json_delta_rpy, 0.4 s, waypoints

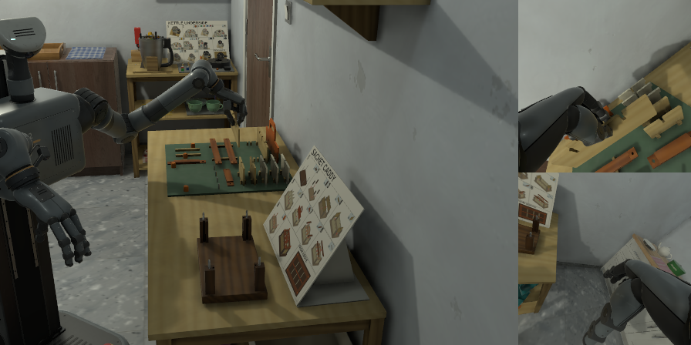R 535 -335 274, 0 0 -100, 100 0 0, 96, tips 17 -13 122, 29 106 123, 6 107 125, -18 107 121. L 308 697 198, 6 5 -100, -77 -63 -8, 1, tips 17 -39 124, 24 -56 125, 6 -57 125, -13 -42 56. Base. Camera 1363 -1011 879, -45 80 -40, 87 49 2

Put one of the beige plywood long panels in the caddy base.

{"right": {"position": {"x": 0.0, "y": -0.3, "z": -0.1}, "rotation": {"roll": 0.1, "pitch": 0.0, "yaw": 0.0}}, "left": {"position": {"x": 45.9, "y": -145.3, "z": 21.5}, "rotation": {"roll": -0.4, "pitch": 0.4, "yaw": -0.5}, "grip": 0.00, "thumb": {"thumb_x": 1.9, "thumb_y": -14.4, "thumb_z": -5.2}, "index": {"index_x": -1.0, "index_y": 8.4, "index_z": -3.0}, "middle": {"middle_x": 0.0, "middle_y": 5.0, "middle_z": -2.3}, "ring": {"ring_x": 0.1, "ring_y": 0.0, "ring_z": -0.1}}}
